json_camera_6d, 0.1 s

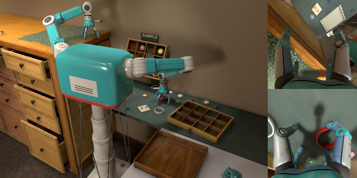R 224 86 1850, 1 87 50, 71 -36 61, 93, tips 0 -52 123, 55 0 123, 0 55 123, -49 0 123. L -330 -407 1838, 2 87 50, 90 20 -38, 126, tips 0 73 123, 73 0 123, 0 -73 123, -73 0 123. Base. Camera 1021, -2 -87 -50
{"right": {"position": [0.224, 0.086, 1.850], "rotation": [-0.708, -0.341, 0.618, 0.706, -0.360, 0.610], "gripper": 0.093, "thumb": [0.000, -0.052, 0.123], "index": [0.055, 0.000, 0.123], "middle": [0.000, 0.055, 0.123], "ring": [-0.049, 0.000, 0.123]}, "left": {"position": [-0.330, -0.407, 1.838], "rotation": [0.434, -0.456, 0.777, 0.901, 0.202, -0.385], "gripper": 0.126, "thumb": [0.000, 0.073, 0.123], "index": [0.073, 0.000, 0.123], "middle": [0.000, -0.073, 0.123], "ring": [-0.073, 0.000, 0.123]}, "base": [0.000, 0.000, 0.000]}

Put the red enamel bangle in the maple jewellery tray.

{"right": {"position": [0.224, 0.086, 1.850], "rotation": [-0.708, -0.342, 0.618, 0.706, -0.360, 0.610], "gripper": 0.095, "thumb": [0.000, -0.054, 0.123], "index": [0.054, 0.000, 0.123], "middle": [0.000, 0.054, 0.123], "ring": [-0.054, 0.000, 0.123]}, "left": {"position": [-0.330, -0.407, 1.837], "rotation": [0.434, -0.457, 0.777, 0.901, 0.201, -0.385], "gripper": 0.126, "thumb": [0.000, 0.073, 0.123], "index": [0.073, 0.000, 0.123], "middle": [0.000, -0.073, 0.123], "ring": [-0.073, 0.000, 0.123]}, "base": [0.000, 0.000, 0.000]}
